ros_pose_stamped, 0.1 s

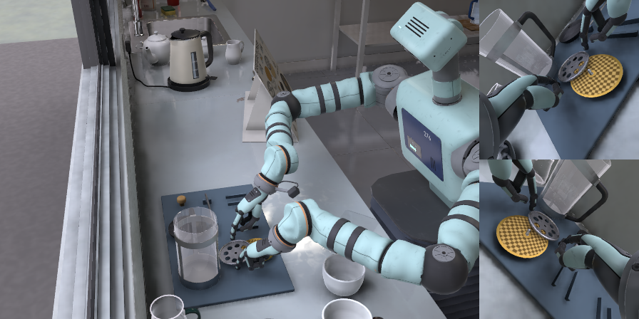R 594 0 23, -3 8 -100, 100 9 -2, 0, tips 28 66 79, 25 92 102, 4 34 54. L 613 152 22, -5 -5 -100, -95 32 3, 0, tips 28 -66 79, 25 -92 102, 5 -34 54. Base. Camera 866 1032 889, -20 -83 -52, -97 25 -2
right_pose: {position: {x: 0.5944, y: 0.0000, z: 0.0228}, orientation: {x: -0.673, y: -0.738, z: -0.018, w: 0.036}}
right_gripper: {position: 0.0000}
right_thumb: {thumb_x: 0.0278, thumb_y: 0.0658, thumb_z: 0.0789}
right_index: {index_x: 0.0247, index_y: 0.0921, index_z: 0.1016}
right_middle: {middle_x: 0.0041, middle_y: 0.0336, middle_z: 0.0538}
left_pose: {position: {x: 0.6127, y: 0.1517, z: 0.0222}, orientation: {x: 0.582, y: -0.812, z: 0.008, w: 0.036}}
left_gripper: {position: 0.0000}
left_thumb: {thumb_x: 0.0278, thumb_y: -0.0658, thumb_z: 0.0792}
left_index: {index_x: 0.0246, index_y: -0.0920, index_z: 0.1022}
left_middle: {middle_x: 0.0050, middle_y: -0.0335, middle_z: 0.0541}
base: {forward: 0.0000, left: 0.0000, turn_left: 0.000}

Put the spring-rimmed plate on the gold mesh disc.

right_pose: {position: {x: 0.5936, y: 0.0008, z: 0.0211}, orientation: {x: -0.673, y: -0.738, z: -0.019, w: 0.035}}
right_index: {index_x: 0.0246, index_y: 0.0921, index_z: 0.1017}
right_middle: {middle_x: 0.0041, middle_y: 0.0336, middle_z: 0.0537}
left_pose: {position: {x: 0.6128, y: 0.1511, z: 0.0212}, orientation: {x: 0.582, y: -0.812, z: 0.010, w: 0.035}}
left_thumb: {thumb_x: 0.0279, thumb_y: -0.0665, thumb_z: 0.0784}
left_middle: {middle_x: 0.0050, middle_y: -0.0334, middle_z: 0.0543}
base: {forward: 0.0000, left: 0.0002, turn_left: 0.000}
